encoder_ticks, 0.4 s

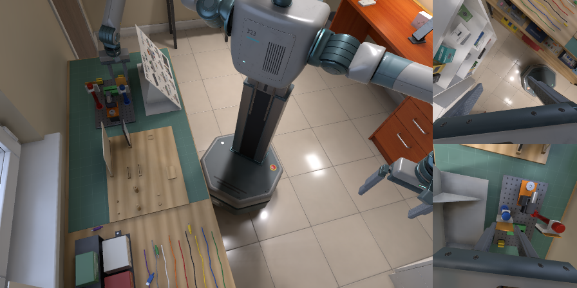R joints 49 108 -92 116 -105 49 -31, 243 -666 929, 0 -9 -100, 72 -69 6, 51. L joints 146 83 -130 113 101 -102 29, 433 532 1218, 0 0 -100, 0 -100 0, 128. Torso joints 836. Base. Camera 930 214 1928, -49 -23 -84, -48 87 5
2609,3275,1003,3366,858,2610,1700,51,3704,2998,573,3336,3202,885,2377,128,836,0,0,2048

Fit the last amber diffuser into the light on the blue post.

2605,3261,1011,3340,907,2627,1659,47,3704,2997,572,3335,3202,885,2377,128,836,0,0,2048
